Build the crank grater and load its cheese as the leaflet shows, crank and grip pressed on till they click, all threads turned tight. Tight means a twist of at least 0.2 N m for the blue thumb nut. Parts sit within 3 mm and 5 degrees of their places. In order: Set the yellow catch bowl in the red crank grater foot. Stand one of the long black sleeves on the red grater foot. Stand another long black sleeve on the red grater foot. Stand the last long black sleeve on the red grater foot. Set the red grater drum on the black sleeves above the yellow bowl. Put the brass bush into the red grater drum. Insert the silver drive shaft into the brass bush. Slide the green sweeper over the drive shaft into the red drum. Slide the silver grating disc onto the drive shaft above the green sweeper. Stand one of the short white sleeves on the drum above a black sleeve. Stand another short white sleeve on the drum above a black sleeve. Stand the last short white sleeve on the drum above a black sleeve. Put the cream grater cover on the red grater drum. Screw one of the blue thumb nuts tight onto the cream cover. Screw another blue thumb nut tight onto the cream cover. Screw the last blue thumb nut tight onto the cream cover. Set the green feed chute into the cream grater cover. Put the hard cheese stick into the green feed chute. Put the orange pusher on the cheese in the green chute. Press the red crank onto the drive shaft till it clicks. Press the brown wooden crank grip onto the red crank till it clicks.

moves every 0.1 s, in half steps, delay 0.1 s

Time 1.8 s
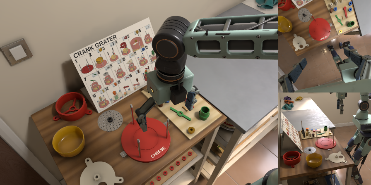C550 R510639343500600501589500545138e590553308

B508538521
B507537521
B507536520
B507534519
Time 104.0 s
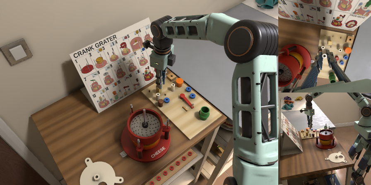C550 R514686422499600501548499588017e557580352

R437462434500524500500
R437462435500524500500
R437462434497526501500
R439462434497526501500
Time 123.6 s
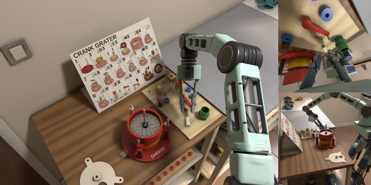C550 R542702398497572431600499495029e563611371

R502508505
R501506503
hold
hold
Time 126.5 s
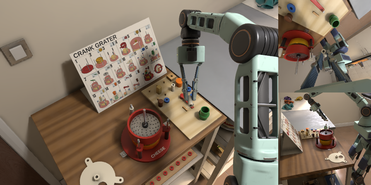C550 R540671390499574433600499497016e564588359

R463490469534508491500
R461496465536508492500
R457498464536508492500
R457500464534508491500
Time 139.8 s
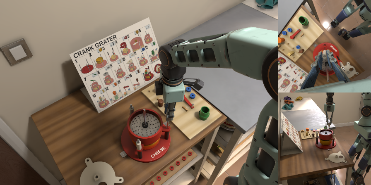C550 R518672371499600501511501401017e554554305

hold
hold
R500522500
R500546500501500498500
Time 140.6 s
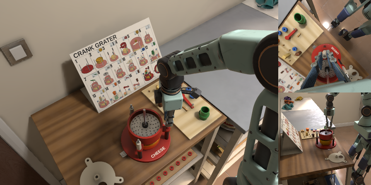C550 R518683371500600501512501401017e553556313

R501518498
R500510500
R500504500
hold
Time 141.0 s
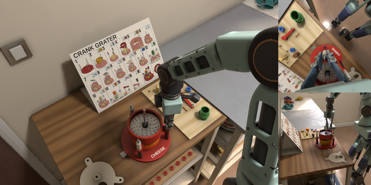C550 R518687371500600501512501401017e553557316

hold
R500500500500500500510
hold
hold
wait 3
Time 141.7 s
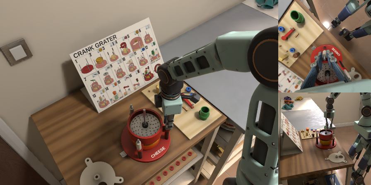C550 R518688371500600501512501401022e553557317

hold
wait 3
R500464500
R500426500
R500402500
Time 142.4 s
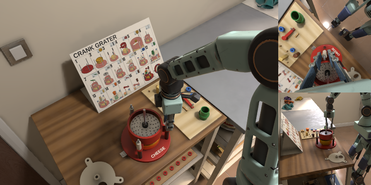C550 R518685371500600501511501401027e553556314

R500394500
R500394500
R494398498499500502509
R476420485500492500500
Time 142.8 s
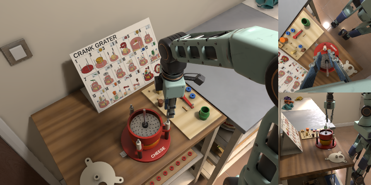C550 R518665371500600502511502401027e553553299

R454448471498484499500
R431492459498476499500
R423532456498474499500
R419550452498472499500
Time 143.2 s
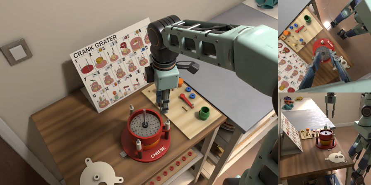C550 R509651365500600502522502402036e552553293

R419548452500472500500
R418550449499472502500
R419550452499472502500e486510553
R419550452499472502500e482514562
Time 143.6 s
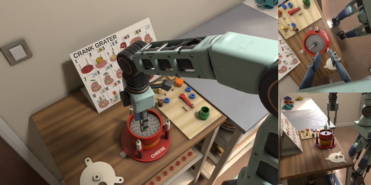C550 R493661356500600501540501408036e549554301

R420548452499472502500
R419548452499472502500
R419548452499474502500
R419550452499474502500
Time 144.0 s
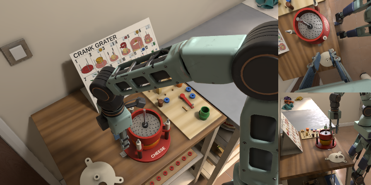C550 R475671345500600501558501419036e543558315

R420550452501472503500
R423558456501470503500e433542545
R434566461499474502500e432548542
R455580474499484502500e437546534
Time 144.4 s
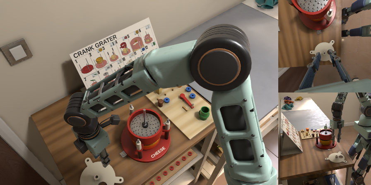C550 R457683334499600501574501433036e529566325

R476584485e446542524
R490570493
R498548499
R502528501
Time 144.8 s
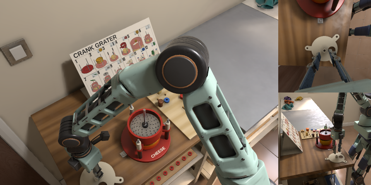C550 R448701329499600500580501440036e516575331

R502516501
hold
hold
hold
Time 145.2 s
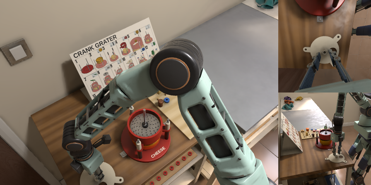C550 R448706329499600500580501440036e514577332

R500516500
R500532500
R499532502
R499522502
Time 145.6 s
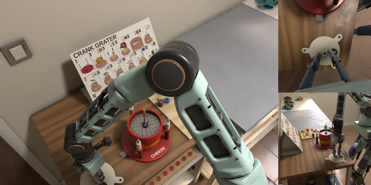C550 R448709329499600500580501440036e513578332

R500514500
R500508500
hold
hold
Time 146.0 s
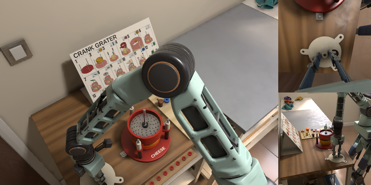C550 R448713329499600500580501440036e511580333

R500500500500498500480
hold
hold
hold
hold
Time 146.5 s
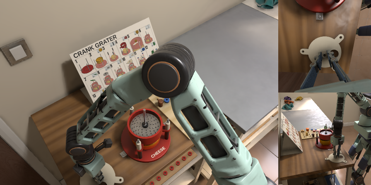C550 R448713329499600500581501441020e511580333

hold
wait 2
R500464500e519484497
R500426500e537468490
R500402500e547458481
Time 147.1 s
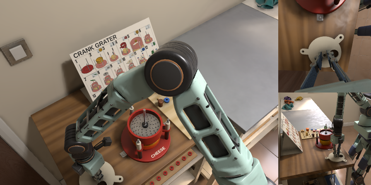C550 R448707329498600500581501441020e512579333

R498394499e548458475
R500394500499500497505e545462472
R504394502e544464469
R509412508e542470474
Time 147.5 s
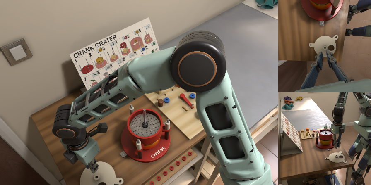C550 R448685329499600501581501441016e523569328

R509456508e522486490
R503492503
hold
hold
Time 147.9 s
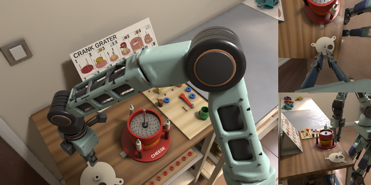C550 R450676330499600500581501441016e528565324

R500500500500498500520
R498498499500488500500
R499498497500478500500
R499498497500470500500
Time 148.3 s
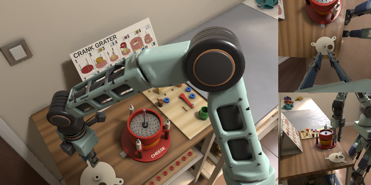C550 R450676330499600500584501446032e528566325

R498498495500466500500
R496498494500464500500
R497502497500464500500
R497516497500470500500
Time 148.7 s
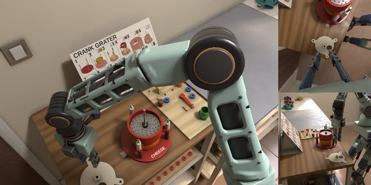C550 R449676329499600500594501466036e528566326

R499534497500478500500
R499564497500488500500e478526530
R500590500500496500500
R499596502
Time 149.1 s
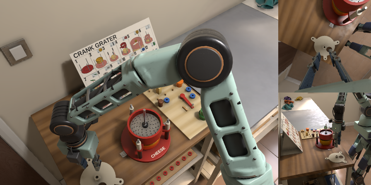C550 R449683329499600500598501482036e525570330

R500586500
R501564498
R501542498
R500522500
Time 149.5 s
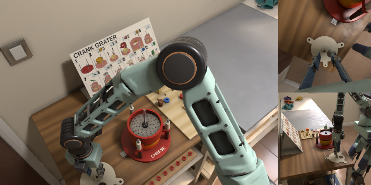C550 R449702329500600500598500483036e517577335

R500512500
hold
hold
hold
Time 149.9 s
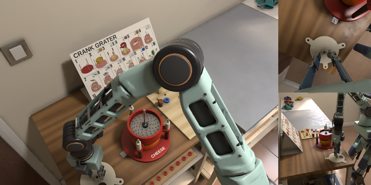C550 R449705329499600500598501482036e516578335

R499518502
R499532502e485518513
R500532500e488518512
R500522500
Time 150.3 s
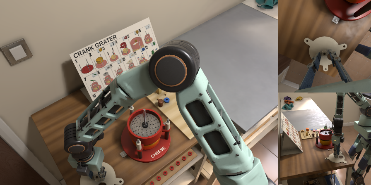C550 R449710329499600500598501482036e514580336

R500514500
R498508499
R500504500
hold
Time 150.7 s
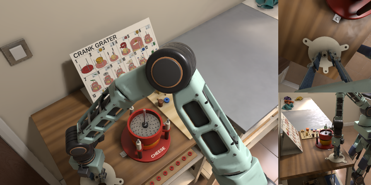C550 R448713329499600500598501482036e512582337

hold
R499500502500500500480
hold
R500500500
hold
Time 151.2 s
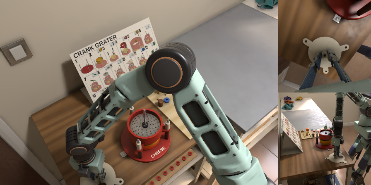C550 R448713329499600500598501482024e512582337

hold
hold
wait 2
R500464500
R500426500
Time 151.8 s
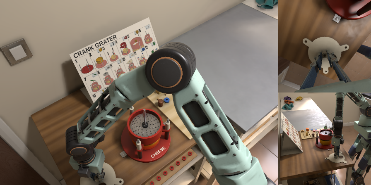C550 R449712329499600500598501482021e512582337

R501402498e546456481
R502396501e548458479
R509398508e552460477
R521400518e556460476
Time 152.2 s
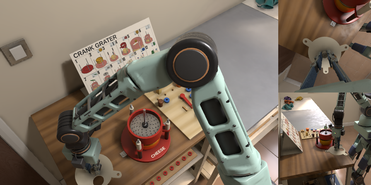C550 R449691329499600501598501482021e522573333

R538414534500498500500
R553430549500496500500
R564442558498494499500
R569444563
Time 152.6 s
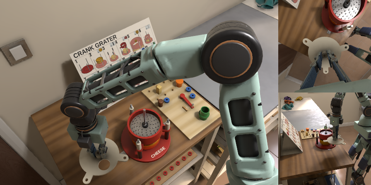C550 R458673337498600501599502485021e535565327

R571446562501496498500e558478473
R568448560501494498500e550482470
R569446563501494498500e543484466
R568448560501496498500
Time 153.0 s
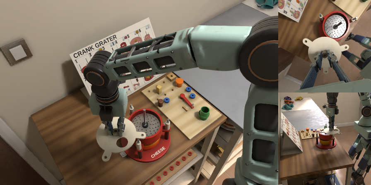C550 R473662351498600500599502489021e549559320

R571446563501496498500
R568450560501496498500
R566466559501496498500
R561484555501496498500
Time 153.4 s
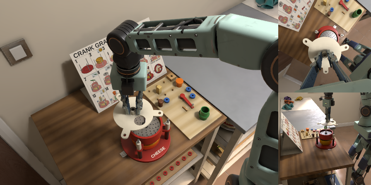C550 R488650364499600501600501492021e555556312

R541508537
R519526517501498498500
R505526504
R500516500500500500500
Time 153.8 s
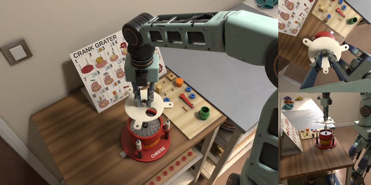C550 R496653371500600501600500494021e557556313

hold
R498502499
R498500499
hold
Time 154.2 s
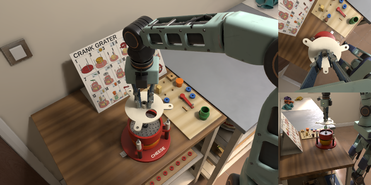C550 R496654371500600501600500494021e557557314

R500500500e507502505
R500510500
R502518501
R500516500499500502500
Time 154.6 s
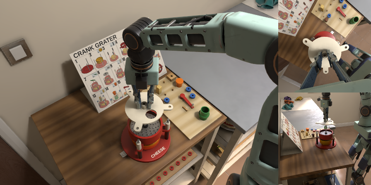C550 R496655371500600501600500494021e558557315

R500510500
R500508500
R500508500
hold
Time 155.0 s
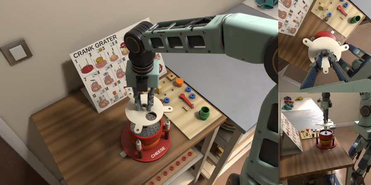C550 R496658371499600501600501494021e559557317

hold
hold
R499524502
R499550502
R497560501
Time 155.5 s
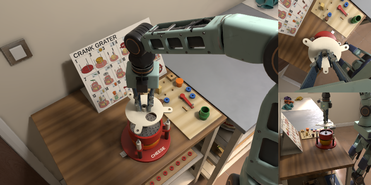C550 R496659371499600501600501494021e559558318

R497556501
R500546500
R500530500
R501516498
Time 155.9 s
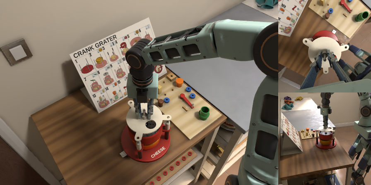C550 R495672371499600500600501494021e558561325

R500512500
hold
hold
hold
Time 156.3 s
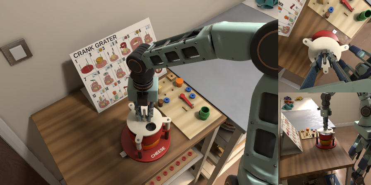C550 R495676371499600501600501494021e557562327

R500506500
R500514500e503506512
R500516500
R500512500
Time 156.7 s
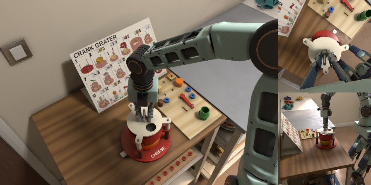C550 R495677371499600501600501494021e558562328

R497506501
R497504501
hold
R499502502
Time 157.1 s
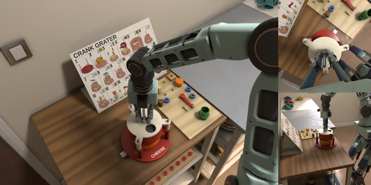C550 R495679372499600501600501494021e558563329

hold
hold
R499500502502500501510
hold
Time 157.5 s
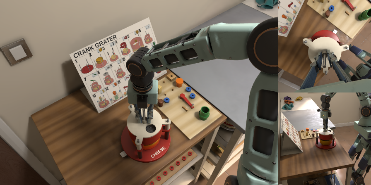C550 R495680372499600500600501494021e557563330

hold
hold
R501500498
hold
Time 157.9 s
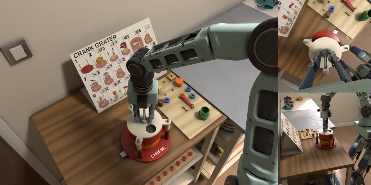C550 R495680372499600501600501494031e557563329

hold
hold
R500468500
R500432500
R500408500
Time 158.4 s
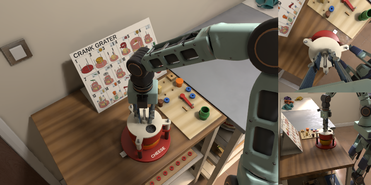C550 R495677372499600501600501494031e558562328

R503406503498500499506e506482457
R515422520498496499500e511490474
R531446540498490499500e516498494
R544492554500486500500e523510523
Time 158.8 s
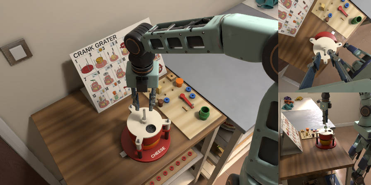C550 R496658373499600501600501495038e559558318

R552536562500486500500
R557556564500484500500
R555556563500484500500
R555556563501484498500
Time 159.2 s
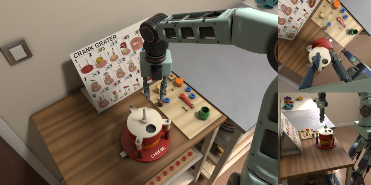C550 R506661384499600501600501504038e564561326

R555556565501484498500
R555556565501484498500e533540554
R554554563502484501500
R555556563502484501500
